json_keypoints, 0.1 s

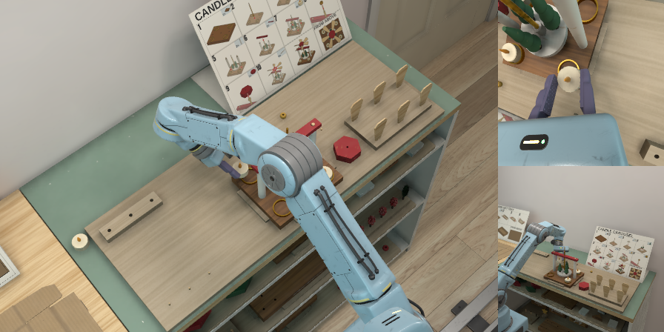R 579 -18 93, -62 -32 -72, -44 90 -2, 36. Base. Camera -111 452 1400, 44 -32 -84, -65 -76 -5
{"arm": {"points": [652.8, 20.3, 179.8, 591.1, -43.3, 94.1, 566.5, 7.2, 92.7]}, "base": [0.0, 0.0, 0.000]}

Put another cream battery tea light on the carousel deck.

{"arm": {"points": [652.5, 12.9, 165.4, 583.9, -37.6, 80.4, 574.2, -20.1, 80.2]}, "base": [0.0, -0.1, 0.000]}
